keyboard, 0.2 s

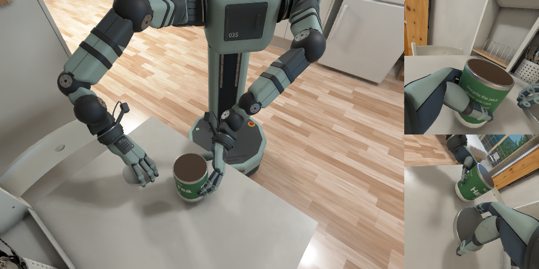R -190 529 327, -1 100 -2, 81 0 -58, 81, tips 2 -3 104, 20 94 101, 2 96 102, -23 88 99. L -37 535 294, -84 38 -38, -41 -1 91, 81, tips 12 9 103, 18 -88 104, 4 -87 105, -10 -85 102. Camera 1372, -2 77 64, 100 3 0

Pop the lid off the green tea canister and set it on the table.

R> a2 f26 w1 x11 L> x12
